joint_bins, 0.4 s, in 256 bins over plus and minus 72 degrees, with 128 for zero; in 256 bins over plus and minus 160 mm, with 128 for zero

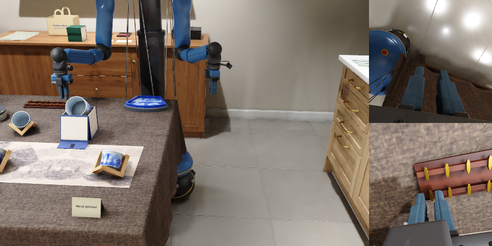R joints 26 3 102 0 -106 -27, 415 -382 831, 0 0 -100, 2 -100 0, 15. L joints 36 -6 117 0 -111 -114, 331 399 858, 0 0 -100, 98 21 0, 22. Torso joints 700. Base. Camera 2149 398 1515, -90 -7 -42, -8 100 0

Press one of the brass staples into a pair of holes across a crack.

128 127 127 128 130 128 41 128 128 128 128 128 128 60 128 128 128 128
